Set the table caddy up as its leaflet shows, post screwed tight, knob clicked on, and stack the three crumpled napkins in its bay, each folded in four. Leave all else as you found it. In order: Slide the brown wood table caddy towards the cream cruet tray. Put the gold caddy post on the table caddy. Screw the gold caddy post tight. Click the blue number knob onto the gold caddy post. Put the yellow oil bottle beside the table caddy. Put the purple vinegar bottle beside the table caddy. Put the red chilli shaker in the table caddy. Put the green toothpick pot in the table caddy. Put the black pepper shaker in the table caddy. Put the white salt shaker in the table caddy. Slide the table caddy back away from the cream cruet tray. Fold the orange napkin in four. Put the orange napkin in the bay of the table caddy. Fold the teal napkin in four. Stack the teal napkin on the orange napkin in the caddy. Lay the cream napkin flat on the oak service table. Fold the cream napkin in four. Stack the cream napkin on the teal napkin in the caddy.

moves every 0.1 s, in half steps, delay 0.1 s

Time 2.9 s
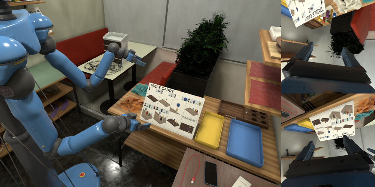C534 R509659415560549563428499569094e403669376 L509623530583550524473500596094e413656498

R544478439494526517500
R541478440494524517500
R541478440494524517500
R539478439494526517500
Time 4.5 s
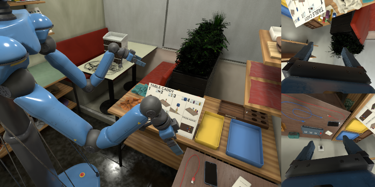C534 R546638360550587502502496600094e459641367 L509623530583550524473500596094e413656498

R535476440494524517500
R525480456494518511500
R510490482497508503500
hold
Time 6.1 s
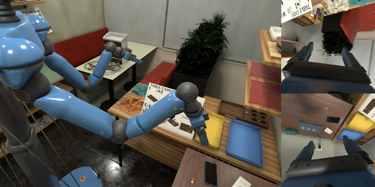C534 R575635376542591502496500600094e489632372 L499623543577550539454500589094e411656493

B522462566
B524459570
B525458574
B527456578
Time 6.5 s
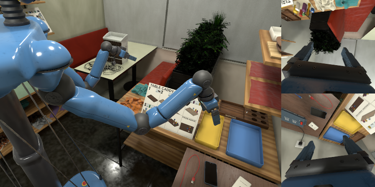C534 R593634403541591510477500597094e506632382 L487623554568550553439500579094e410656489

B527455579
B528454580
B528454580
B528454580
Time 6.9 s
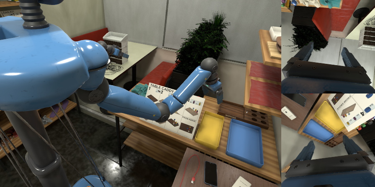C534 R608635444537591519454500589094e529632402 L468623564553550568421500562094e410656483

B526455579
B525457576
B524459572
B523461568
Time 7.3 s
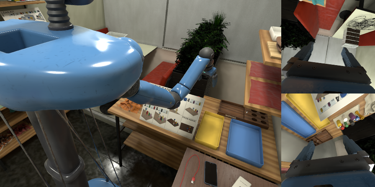C534 R613635487532591528434500575094e546632427 L449623570536550579409500541094e411656477

B521464563
B519467557
B517471551
B514475544
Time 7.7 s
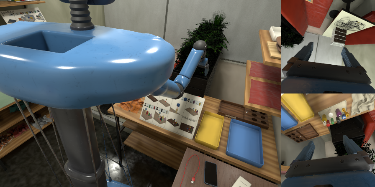C534 R610635521526591533421500562094e555632450 L432623571520550584403500523094e413656473

B511479536
B509483528
B506488520
B503493512
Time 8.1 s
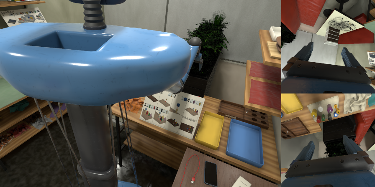C534 R605635539522591536415500553094e558632464 L423623571511550586401500513094e414656470

hold
hold
R514504490499504502460 L525500483500514500500
R531514483497506503460 L553502469500528500500
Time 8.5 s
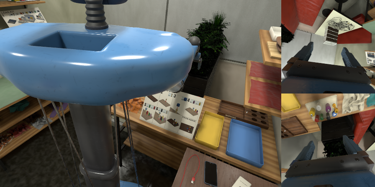C534 R604635540522591536415500552094e559632467 L423623570511550586401500513094e415656470

R541520480497508503460 L565502465500534500500
R543520479497508503500 L567502464499534502500
R541520478497508503500 L567502464499532502500
R537518477497508503460 L563504464498534499500
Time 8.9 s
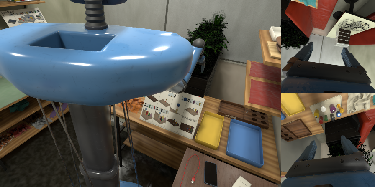C534 R613639536521592532418499557074e562632465 L437624562532550580407499537094e415658467

R534516475495508503473 L559504463498534499500
R533516477496508501500 L559502463500534500500
R535516476497508501500 L561502464500534500500
R536518474497508503500 L561502462500532500500
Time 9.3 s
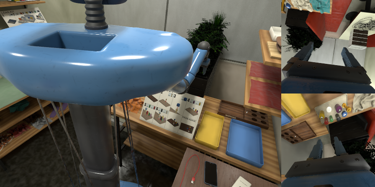C534 R621643531522593528422500562040e566631462 L450625554551551569420499559094e417659465

R538518475497508503500 L561502462500532500500
R538518475497508503500 L561502462500534500500
R534516474497508503500 L561502462499534502500
R532514473497508503500 L560504461497534501500
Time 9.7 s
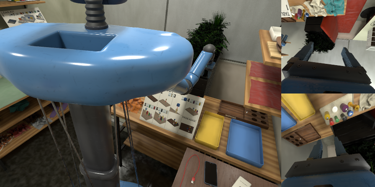C534 R630648525521595524426499568040e571631459 L466626545568552552440499580094e419658465

R532516473497506503500 L558502460498534499500
R534516474497506503500 L558502460500532500500
R532516473497508503500 L560502461500532500500
R534516469497508501500 L558504460500534500500
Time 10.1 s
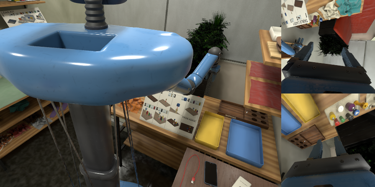C534 R637651519519596521430499572040e574629457 L479626536579552533461499592094e423657467

R532516468497508501500 L558504458500534500500
R532516468497508503500 L558502458497532501500
R531514470497508503500 L556502460497532501500
R531516470497508503500 L554502459500534500500
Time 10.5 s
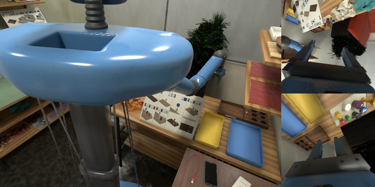C534 R644655513519597518434499575040e577629454 L491627528584553515483500599094e426656468

R531516470497506503500 L556502460500534500500
R530514468495506503500 L556502460500532500500
R530514466495508503500 L554502459500532500500
R527514469497508501500 L549502462500530500500
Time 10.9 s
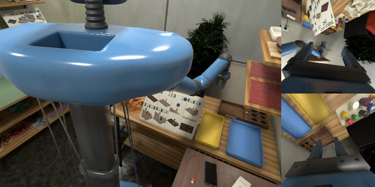C534 R651658506517598514438500579040e581627452 L503628519585553493508500600094e432654470

R515508480 L529500476500520500500
L509498492
hold
hold
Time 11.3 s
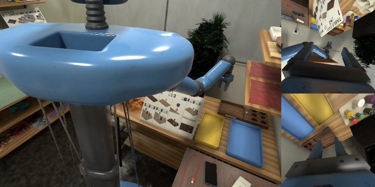C534 R654660503517598513440500580040e582627450 L509628515583553483520500598094e436651472

L497500501
R500500500499500502500
B501499501
B504498501
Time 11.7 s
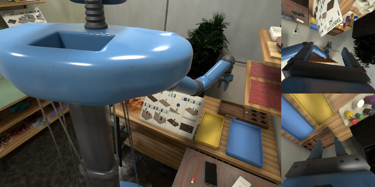C534 R653660503516598512440500580040e582626450 L508628515583553483520500598094e436651472

B508496500
B513494500
B517492501
B521490501
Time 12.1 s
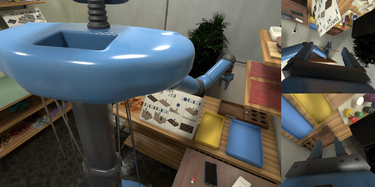C534 R656659506517598512440500580040e585626453 L511628519583553484520499598094e438651475

B523488500
B526487500
B528486501
B530486501
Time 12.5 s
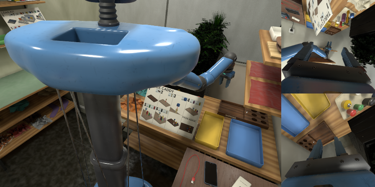C534 R663660517516598512440500580040e591626463 L518628529583553483520500598094e444652484

B531485501
B532485501
B532485501
B532485501
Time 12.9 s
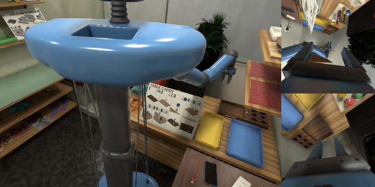C534 R671660531516598512440500580040e600626476 L526628542583553484519500598094e453651496

B531485500
B529486500
B526487501
B523488501
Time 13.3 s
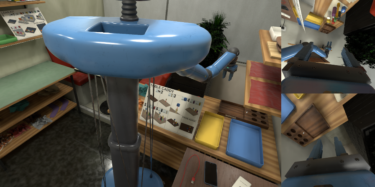C534 R680660543516598512440500580040e608626489 L535628555583553484519500598094e461651509

B521490501
B518492500
B514493500
B509495500
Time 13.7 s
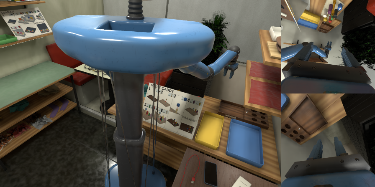C534 R685660552516598512440500580040e614626498 L540628563583553484519500598094e467651518

B505497501
hold
L496498494500500500500
hold
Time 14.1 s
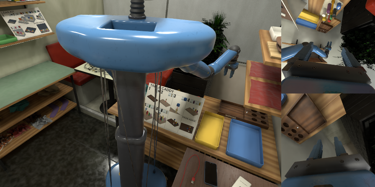C534 R686660553516598512439500580040e616626500 L541628564583553484519500598094e469651520

hold
hold
hold
hold
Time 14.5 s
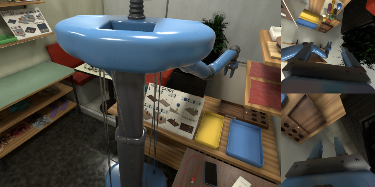C534 R686660553516598512439500580040e616626500 L541628564583553484519500598094e469652520

L501498498
hold
hold
R498502499 L498502499
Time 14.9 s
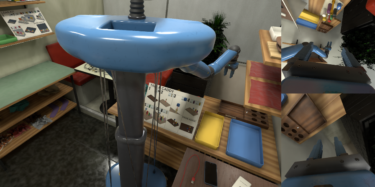C534 R686660553516598512439500580040e616626500 L541628564583553484519500598094e469651520

R500514500e500514500 L500514500e500514500
R500530500e500530500 L500530500e500532500
R500544500e500542500 L500544500e499542497
R500550500e498544499 L500550500e497544495
